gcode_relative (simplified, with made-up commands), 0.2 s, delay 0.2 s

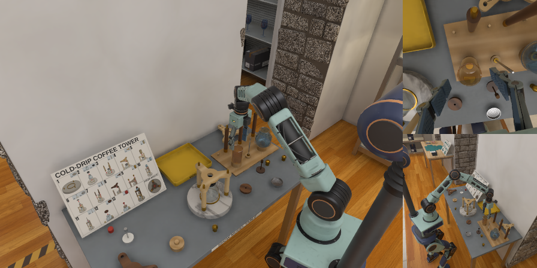R 490 -308 922, -1 0 -100, -24 -97 0, 86. Base. Camera 62 721 1846, 42 -66 -62, -85 -53 -1

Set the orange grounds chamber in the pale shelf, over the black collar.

G91 G1 X0.2 Y0.1 Z-18.0 A0.0 B0.0 C0.0 S80.4
